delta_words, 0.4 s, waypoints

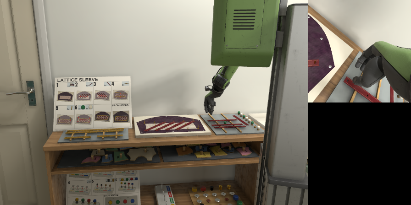R 318 479 1502, 1 100 -3, -22 3 98, 24, tips 15 28 125, 24 67 126, 6 67 126, -10 40 66. Base. Camera 548, 0 27 96, 100 0 0

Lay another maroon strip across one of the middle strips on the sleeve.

R right 0 tipaway 0 open 1t500500500i500499500m501499500r500500500 B500500442
